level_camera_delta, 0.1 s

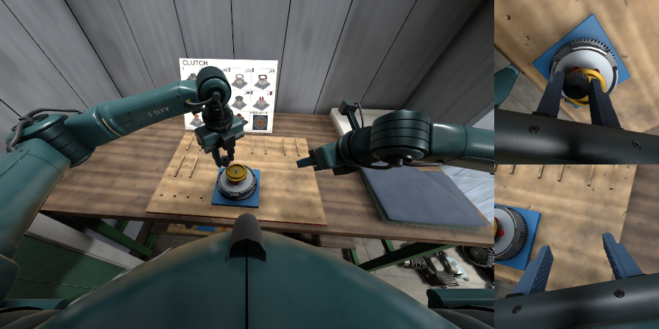R 176 324 300, -21 82 54, 94 1 35, 63. L -66 352 328, 0 100 1, 81 0 58, 31. Base. Head 0 49. Camera 496, 0 75 66, 100 0 0

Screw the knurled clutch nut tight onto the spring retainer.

R500500500 L524497492499500500487 B500500500 E500500
